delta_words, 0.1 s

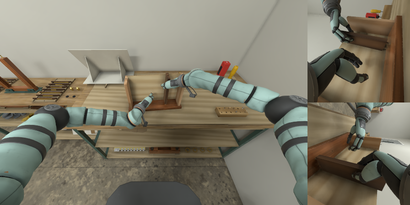R 81 401 508, -10 70 71, -99 -2 -12, 8, tips 13 30 104, 17 50 105, 4 51 105. L -32 480 479, 1 57 82, -62 65 -44, 30, tips 13 -18 104, 18 -60 106, 4 -60 106. Base. Head 0 42. Camera 579, 0 73 69, 100 0 0

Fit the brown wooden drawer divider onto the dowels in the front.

R left 1 down 2 tipaway 0 close 8t503532483i499476488m500487494 L right 0 close 1t499500501i500500500m500500500 B500500500
